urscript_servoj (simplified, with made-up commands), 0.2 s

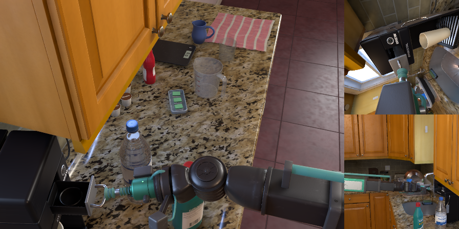R joints 5 83 77 77 73 -21 15, 859 2 287, 94 27 -21, -21 -3 -98, 40. Torso joints 702. Camera 640 349 867, 18 -70 -69, -97 -25 0
servoj([0.0786, 1.4561, 0.077, 0.077, 1.2789, -0.3644, 0.2670])
rq_move(0)
set_torso([0.702])

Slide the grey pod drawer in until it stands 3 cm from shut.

servoj([0.0728, 1.4575, 0.083, 0.083, 1.2706, -0.3608, 0.2766])
